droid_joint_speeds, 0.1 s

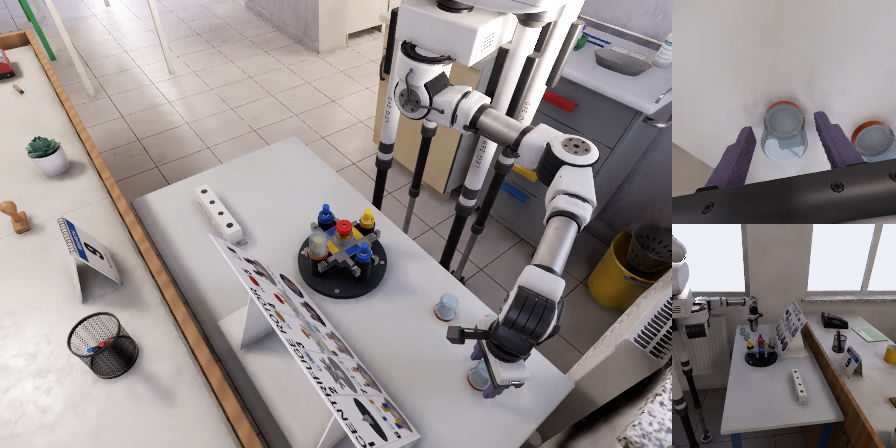R joints -92 90 95 83 89 85 52, 614 451 31, 0 1 -100, -68 -73 0, 62. Torso joints 610. Base. Camera 1035 432 774, -51 -44 -74, -68 74 2

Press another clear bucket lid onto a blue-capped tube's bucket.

[0.00, -0.01, 0.00, -0.01, 0.00, -0.01, 0.01, 0.43, 0.000, 0.000, 0.000, 0.00]
